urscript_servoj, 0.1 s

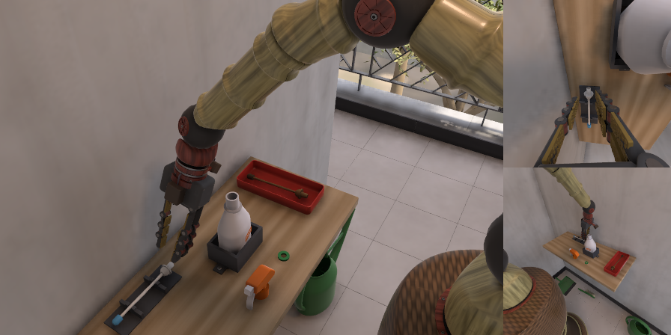R joints 20 10 49 80 33 36 -117, 626 -117 944, 25 25 -93, -92 36 -15, 36. Torso joints 262. Base. Camera 316 489 1715, 17 -74 -65, -98 -20 -2
servoj([0.3435, 0.1781, 0.8509, 1.4039, 0.5822, 0.6253, -2.0349])
rq_move(186)
set_torso([0.262])
set_base([0.000, 0.000, 0.0000])

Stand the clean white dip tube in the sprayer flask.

servoj([0.3422, 0.1854, 0.8523, 1.4003, 0.5818, 0.6231, -2.0294])
set_base([0.000, 0.000, -0.0003])
